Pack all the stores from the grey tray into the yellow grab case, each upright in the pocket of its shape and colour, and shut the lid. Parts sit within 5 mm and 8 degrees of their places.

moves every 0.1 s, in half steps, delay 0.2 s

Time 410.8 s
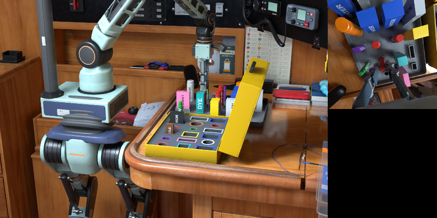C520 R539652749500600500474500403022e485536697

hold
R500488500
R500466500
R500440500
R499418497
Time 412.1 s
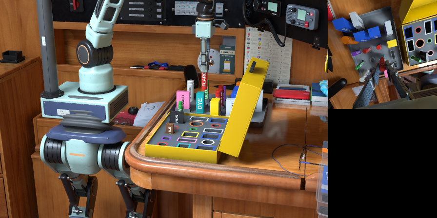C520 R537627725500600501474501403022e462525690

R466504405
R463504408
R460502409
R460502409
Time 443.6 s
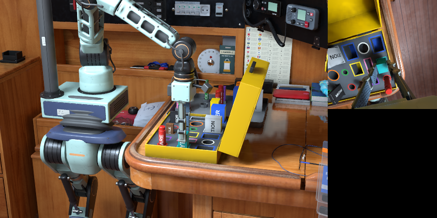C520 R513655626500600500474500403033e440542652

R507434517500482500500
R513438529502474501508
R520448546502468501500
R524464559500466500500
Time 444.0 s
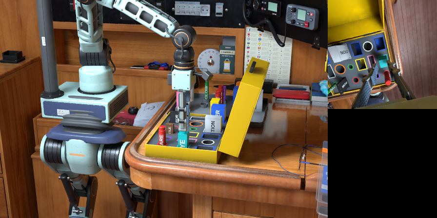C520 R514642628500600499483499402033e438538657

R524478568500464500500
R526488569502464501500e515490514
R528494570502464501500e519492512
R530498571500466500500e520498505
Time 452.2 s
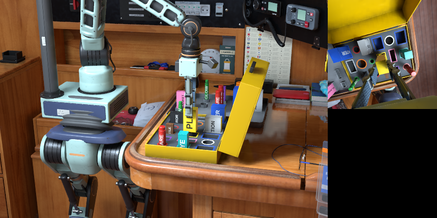C520 R520643651500600500474500403031e443532666

R500530500e508510488
R500532500e511510487
R500534500e512512486
R500532500e511512487
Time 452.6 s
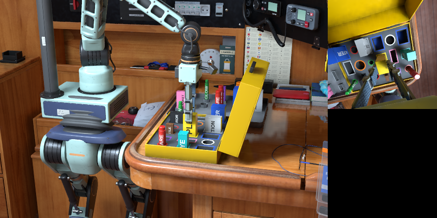C520 R520649651500600500474500403031e445534663

R500526500e509510491
R500516500e505506494
R500508500e502502496
Re501500498
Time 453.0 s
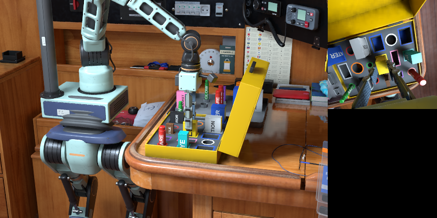C520 R520655651500600500474500403031e447536661

hold
hold
R500502500500500500510
R500502500500500500504
hold
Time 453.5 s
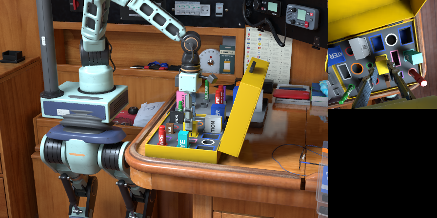C520 R520655651500600500474500403032e448536660

hold
R498496499
R498476499
R499452502
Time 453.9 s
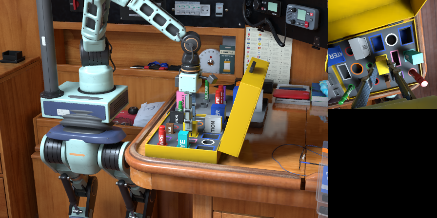C520 R520655651500600500474500403036e447536660

R502430510
R500420522502500501492
R498430550
R495450573
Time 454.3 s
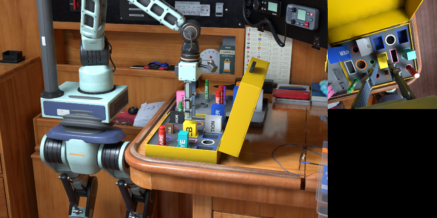C520 R520639655500600500474500403029e443531667

R496472589
R496488598500500500500
R495500600e505478558
R496506598e507482555
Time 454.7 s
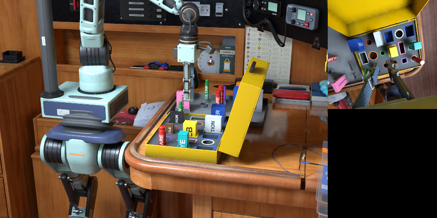C520 R519634675500600499474499403028e441524680

R496506598
R496506598
R494506598
R496506598
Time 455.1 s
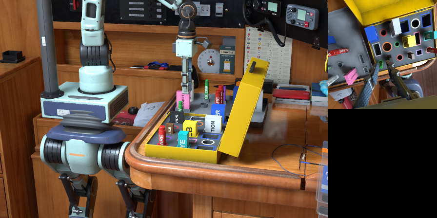C520 R518635697500600499474499403028e442520692

R496506598
R496506598
R497508597
R498510595
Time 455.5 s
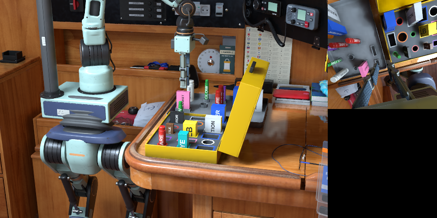C520 R517636718500600499474499403028e445519699

R498514590
R498520577
R498532548
R500538518
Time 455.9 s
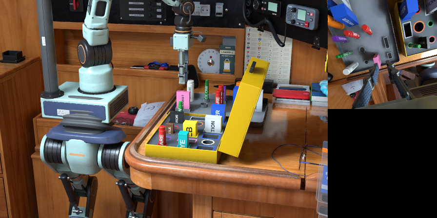C520 R517640736500600499474499403028e453521699

R501532503
R500520500
R498510499
hold
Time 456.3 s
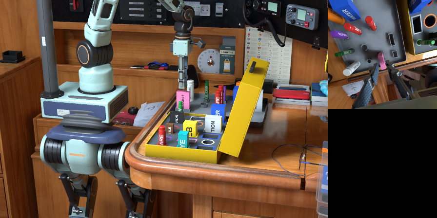C520 R517646737500600500474500403028e460523697

hold
hold
R504512502
R505522503
R504526502
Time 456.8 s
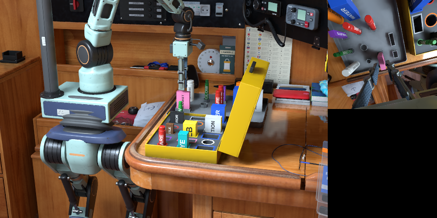C520 R517647737500600500474500403028e461523696

R500526500
R500524500
R500520500
R500512500
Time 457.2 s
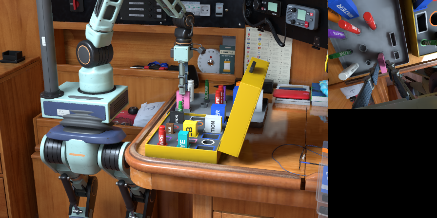C520 R517653738500600500474500403028e466526695

hold
hold
R498500499500500500486
hold
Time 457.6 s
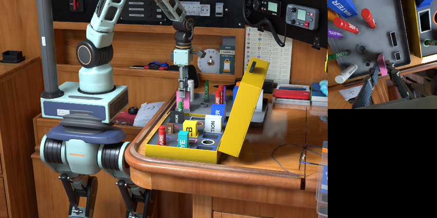C520 R517655738500600500474500403028e467526695

R500500500
hold
R500496500
R500476500
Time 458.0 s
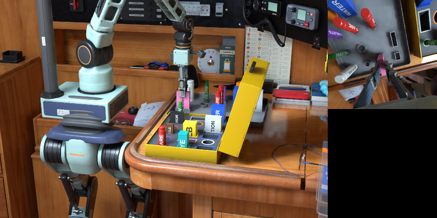C520 R517655737500600500474500403017e467526695

R505454498
R522440486
R543436472
R563444453
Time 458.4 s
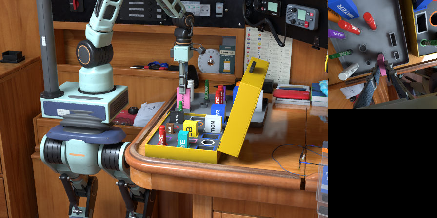C520 R518648737500600500474500403017e461524696

R570460439e516512472
R560470418
R538474405
R514478395
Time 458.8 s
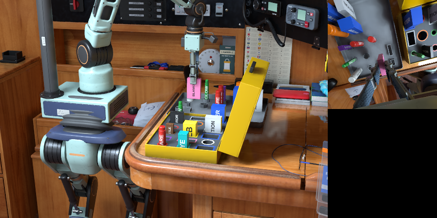C520 R531637726499600501474501403017e462526689

R495484393
R482488393
R476490395
R474490394e461494489
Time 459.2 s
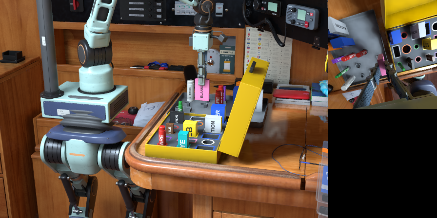C520 R533632700500600501474501403017e454525684

R474490394e465496489
R473490393
R473490393
R474490395
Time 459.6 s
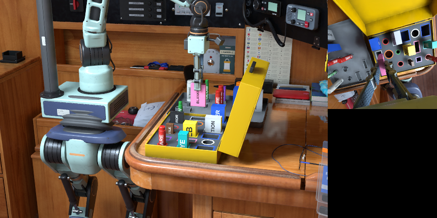C520 R527630679500600501474501403017e446524680

R474492394
R474498395
R474506395
R478524413
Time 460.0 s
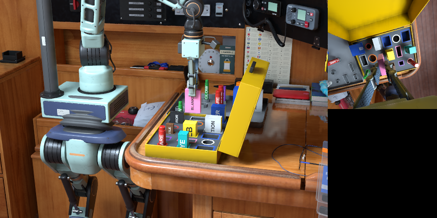C520 R521629656500600501474501403017e441527673

R485542439
R494548466e507516477
R498542490
R499534502
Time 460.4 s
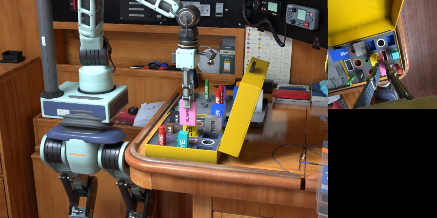C520 R517635639500600501474501403017e440532664

R500522500
R500510500
hold
hold
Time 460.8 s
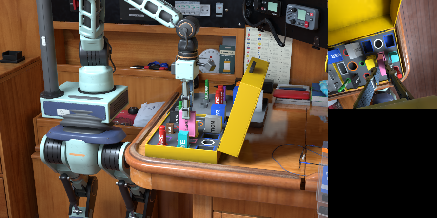C520 R517642638500600500474500403017e441533663

R499504502
R499508502
R500516500
R500524500
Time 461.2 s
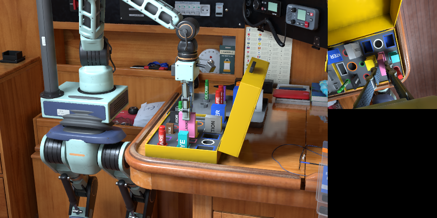C520 R517643639500600500474500403017e441534662

R500530500
R500532500
R498534499
R500532500
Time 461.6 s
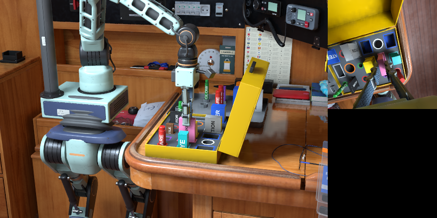C520 R517649639500600500474500403018e443536660

R500526500
R500518500
R500508500
hold
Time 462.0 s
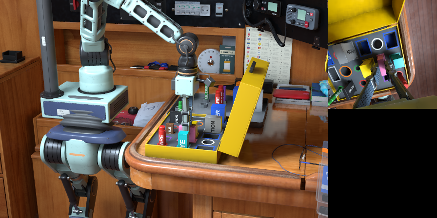C520 R517655639500600500474500403018e444538657

hold
R500504500500500500510
R500504500500500500504
hold
hold
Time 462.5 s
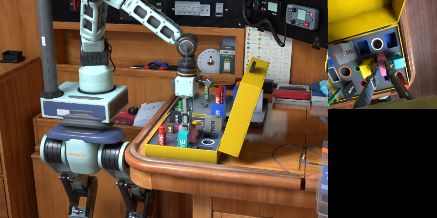C520 R517655639500600500474500403022e445538657

R500486500
R500464500
R502440505
R505422513
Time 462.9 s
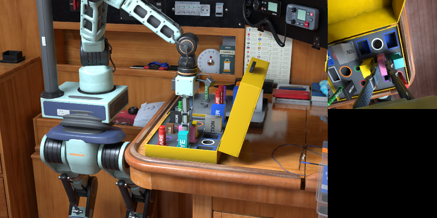C520 R517650639500600500474500403022e443537659

R514420531500500500511
R521436557
R529458577e515476543
R534478588e523482538
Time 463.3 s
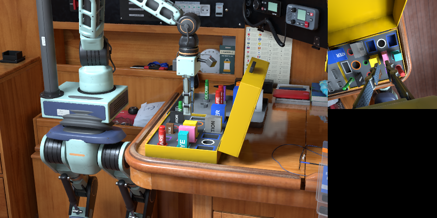C520 R519636645500600500474500403030e441531667

R535492591e526488528
R537498592e529492523
R536500589
R534502593
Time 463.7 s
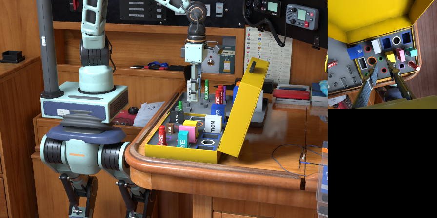C520 R527632665500600499474499403033e447527674

R534502593
R535502591
R536502589
R535502591
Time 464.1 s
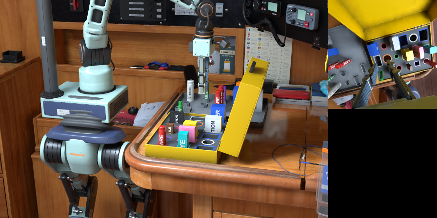C520 R535633685500600499474499403033e455528678

R535502591
R535502591
R535504591
R535504591e551514527
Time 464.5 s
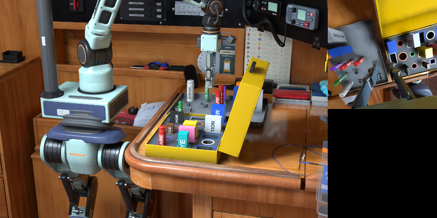C520 R544633708500600499474499403033e466530681

R534508588
R530514579
R523522558
R512534530
